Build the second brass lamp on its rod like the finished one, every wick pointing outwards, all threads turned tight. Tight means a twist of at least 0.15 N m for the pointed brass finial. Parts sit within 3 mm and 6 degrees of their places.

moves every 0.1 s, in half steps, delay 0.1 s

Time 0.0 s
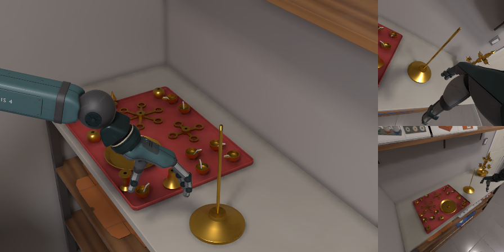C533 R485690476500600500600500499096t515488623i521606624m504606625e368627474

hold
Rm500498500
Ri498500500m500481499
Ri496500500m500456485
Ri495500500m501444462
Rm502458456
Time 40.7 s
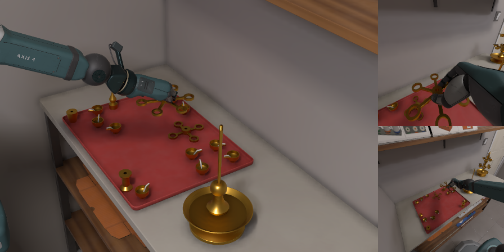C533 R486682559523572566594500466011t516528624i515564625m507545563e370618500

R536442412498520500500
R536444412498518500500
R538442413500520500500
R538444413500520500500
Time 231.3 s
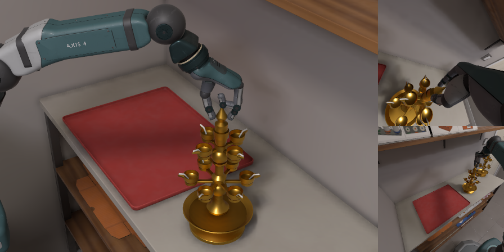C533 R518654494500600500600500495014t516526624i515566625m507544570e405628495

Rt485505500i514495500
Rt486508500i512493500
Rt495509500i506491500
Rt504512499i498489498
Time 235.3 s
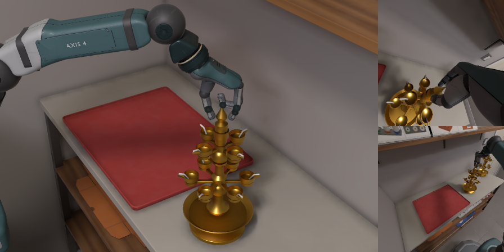C533 R518654494500600500600500495015t515526624i516567625m507544570e405628495

Rt488508500i511492500
Rt497509500i504491499
Rt506512499i496488497
Rt511514498i493486496
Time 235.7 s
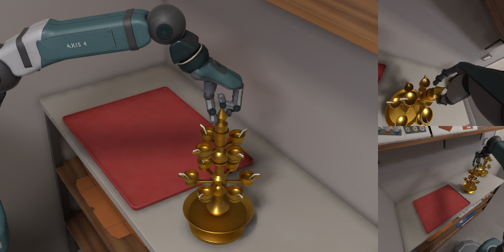C533 R519654494500600500600500495004t500532625i530559625m507544570e405628495

Rt513509499i494490497
Ri494491497
Rt512509498i494491496
Rt512510497i494491495
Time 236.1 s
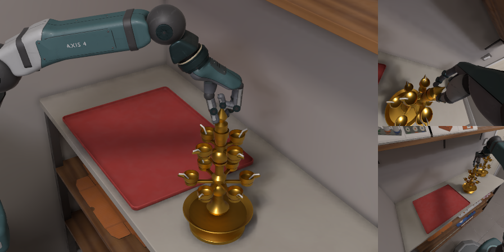C533 R518654493500600500600500495002t504534625i527557625m507544570e405628495

Rt512511496i494490495
Rt513512496i494489495
Rt512513496i494489496
Rt511515496
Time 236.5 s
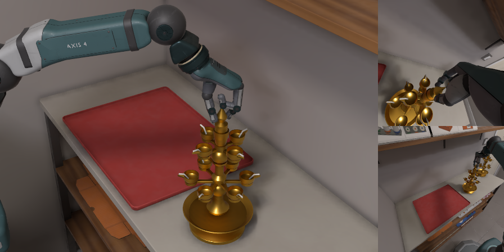C533 R519655493500600500600500495006t508531624i522560625m507544570e405628495

Rt510516495
Rt504500499i498502500
Rt503497499i499505500
Rt502496500i499506500
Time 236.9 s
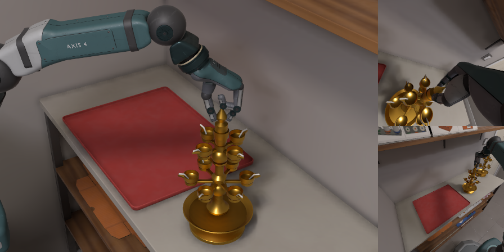C533 R519655493500600500600500495009t515529625i516562625m507544570e405628495

Rt498497500i502504500
Rt490500500i508500500
R500502500t485504500i513496500
Rt485507500i513493500
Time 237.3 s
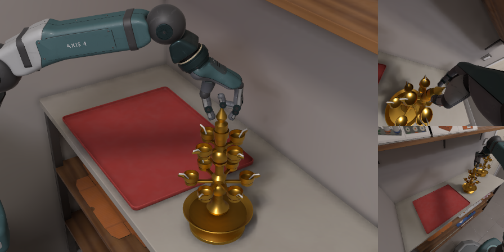C533 R519654494500600500600500495015t513525625i518567625m507544570e405628495

Rt493508500i507492500
Rt502511499i499490498
Rt510514498i494487496
Rt511514498i493487496
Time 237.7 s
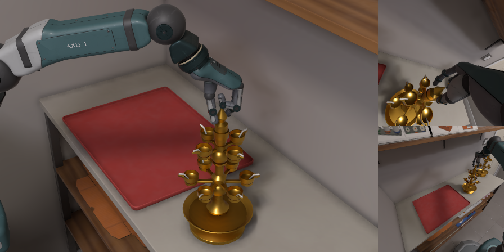C533 R518654494500600500600500495003t501534625i529558625m507544570e405628495

Rt512509499i495491497
Rt512508499i494491497
Rt513509498i495491496
Rt513510497i494490495
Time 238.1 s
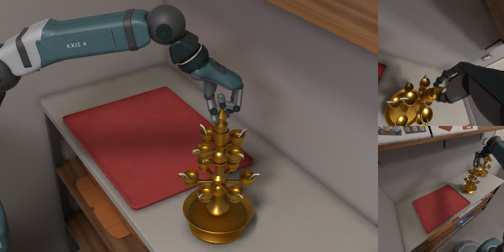C533 R518654493500600500600500495002t504534625i526558626m507544570e405628495

Rt513512496i495490495
Rt512513496i494489495
Rt512514495
hold
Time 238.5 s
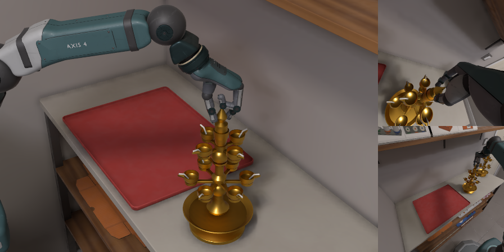C533 R519655493500600500600500495007t509531625i521561625m507544570e405628495

Rt509515495i499487496
Rt504498500i498504500
Rt503495500i498506500
Rt500496500i500506500
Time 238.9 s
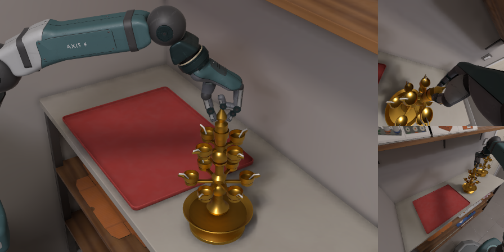C533 R519655493500600500600500495009t515529625i516562625m507544570e404628495

Rt494498500i506503500
Rt487502500i512498500
Rt484506500i514494500
Rt489508500i510492500
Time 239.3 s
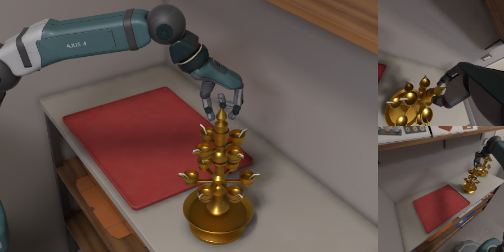C533 R518654494500600500600500495015t510526625i521567625m507544570e405628495

Rt498510499i502491499
Rt507513498i495488497
Rt511514498i492486496
Rt512509499i494490497
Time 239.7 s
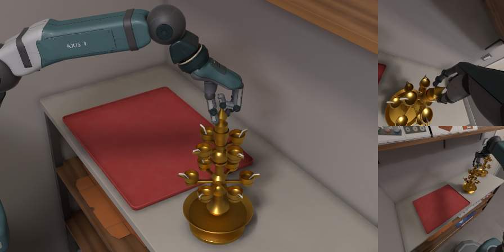C533 R518654494500600500600500495001t501535624i529557625m507544570e405628495

Rt512508499i495491497
Rt513509498i495491496
Rt513510497i495491495
Rt513511497i494490495
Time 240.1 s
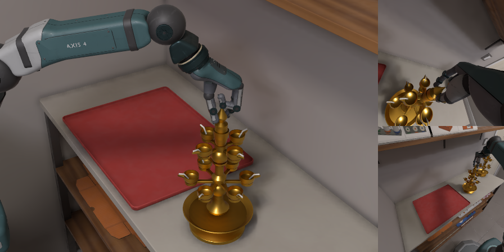C533 R518654493500600500600500495003t504533625i526558626m507544570e405628495

Rt513512496i494489495
Rt512513496i494489496
Rt511515495
hold
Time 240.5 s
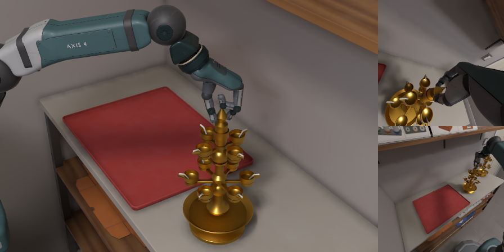C533 R519655493500600500600500495007t511530625i519561625m507544570e405628495

Rt504499500i498502500
Rt503496500i499505500
Rt502496500i499506500
Rt496497500i503504500
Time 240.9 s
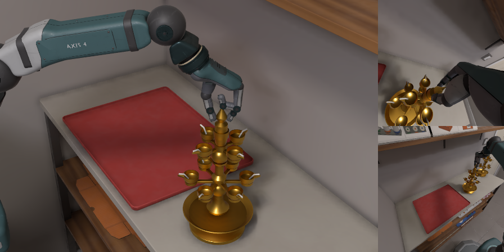C533 R519655494500600500600500495011t516528625i515564626m507544570e404628495

Rt489501500i509500500
Rt485505500i514495500
Rt487507500i513493500
Rt495509499i506492499
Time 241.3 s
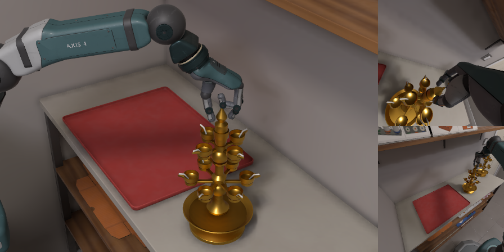C533 R518654494500600500600500495011t504528625i527564626m507544570e405628495

Rt504512499i498489498
Rt510514498i493486496
Rt512510499i493489497
Rt512509499
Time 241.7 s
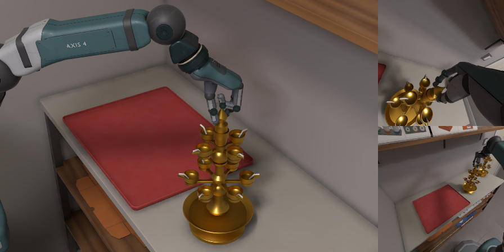C533 R518654493500600500600500495000t502535625i529556625m507544570e405628495

Rt512509498i494491496
Rt512510497
Rt512511496i494490495
R500500500t513512496i494489495
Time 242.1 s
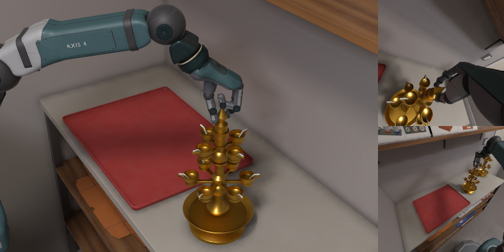C533 R518654493500600500600500495004t505532625i525558626m507544570e405628495

Ri494489495
Rt512514496
Rt510515495
Rt504500499i497502500
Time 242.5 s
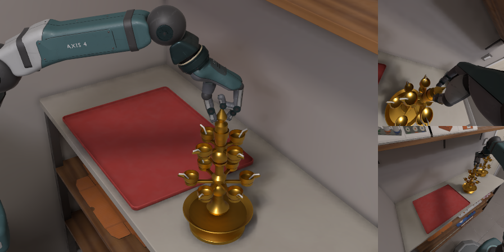C533 R519655494500600500600500495008t512530625i518561625m507544570e405628495

Rt503497499i498504500
Rt502496500i498506500
Rt499497500i501504500
Rt492499500i507501500
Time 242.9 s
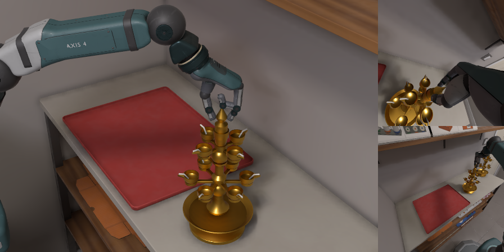C533 R518654494500600500600500495013t516527624i515565625m507544570e405628495

Rt486503500i513497500
Rt485507500i514493500
Rt491508500i509492500
Rt500511500i500490499
